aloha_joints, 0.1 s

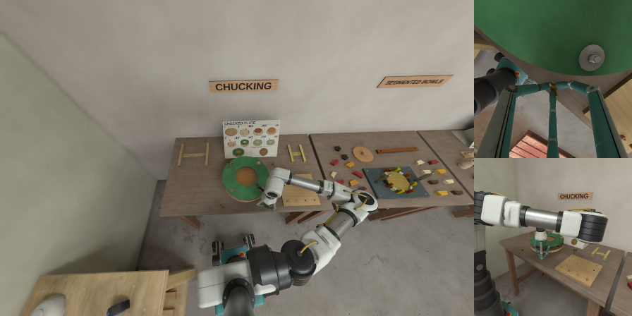R joints 71 71 -79 133 -101 88 -35, 324 -233 22, 0 0 -100, 10 -99 0, 10, tips 0 -10 198, 10 6 198, -11 5 198. Torso joints 330. Base. Head -10 58. Camera 88 -21 1006, 52 -9 -85, -17 -98 0
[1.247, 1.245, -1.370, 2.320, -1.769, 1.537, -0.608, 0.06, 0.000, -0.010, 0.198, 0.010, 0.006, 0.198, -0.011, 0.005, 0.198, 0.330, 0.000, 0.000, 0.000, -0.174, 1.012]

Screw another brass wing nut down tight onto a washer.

[1.347, 1.245, -1.286, 2.333, -1.623, 1.648, -0.664, 0.00, 0.000, 0.002, 0.193, -0.008, -0.004, 0.191, 0.007, -0.004, 0.191, 0.331, 0.000, 0.000, 0.000, -0.173, 1.012]
